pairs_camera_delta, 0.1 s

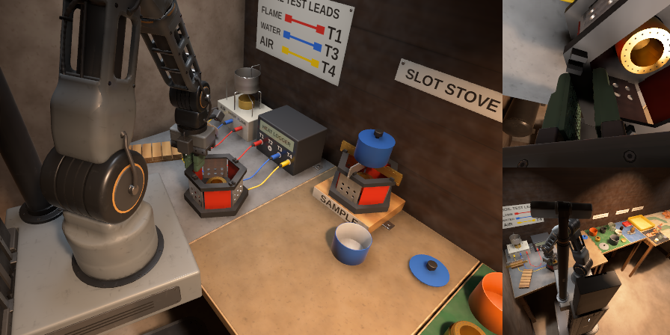R -144 -12 859, -5 80 60, 92 26 -27, 15. Base. Camera 1485, 4 -79 -62

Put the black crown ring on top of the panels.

position x=+0 y=+1 z=+2 rotation rx=+0.0 ry=+0.1 rz=-0.1 grip=-15 | base forward=+0 left=+0 turn_left=+0.0
